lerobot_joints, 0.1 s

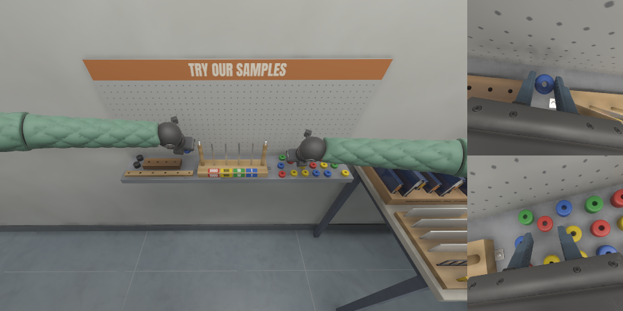R joints 79 59 -104 119 -143 61 79, 747 -278 50, 57 0 -82, -1 -100 0, 42. L joints 89 51 -110 117 43 -58 -102, 780 202 91, 57 -7 -82, -11 -99 1, 31. Torso joints 751. Base. Head 0 44. Camera 146 -1 663, 72 -1 -70, -1 -100 0
{"right_j1.pos": 79.2, "right_j2.pos": 58.7, "right_j3.pos": -103.7, "right_j4.pos": 119.1, "right_j5.pos": -143.0, "right_j6.pos": 61.2, "right_j7.pos": 78.5, "right_grip.pos": 38, "left_j1.pos": 88.9, "left_j2.pos": 50.8, "left_j3.pos": -110.1, "left_j4.pos": 116.8, "left_j5.pos": 42.8, "left_j6.pos": -58.5, "left_j7.pos": -102.2, "left_grip.pos": 28, "t1.pos": 750.9, "forward.pos": 0.0, "left.pos": 0.0, "turn_left.pos": 0.0, "pan.pos": -0.5, "tilt.pos": 43.8}

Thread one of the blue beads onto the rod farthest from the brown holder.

{"right_j1.pos": 79.2, "right_j2.pos": 58.6, "right_j3.pos": -103.7, "right_j4.pos": 119.0, "right_j5.pos": -143.0, "right_j6.pos": 61.2, "right_j7.pos": 78.5, "right_grip.pos": 38, "left_j1.pos": 92.8, "left_j2.pos": 52.3, "left_j3.pos": -109.0, "left_j4.pos": 120.9, "left_j5.pos": 46.4, "left_j6.pos": -63.9, "left_j7.pos": -100.7, "left_grip.pos": 23, "t1.pos": 751.0, "forward.pos": 0.0, "left.pos": 0.2, "turn_left.pos": 0.0, "pan.pos": -0.4, "tilt.pos": 43.7}
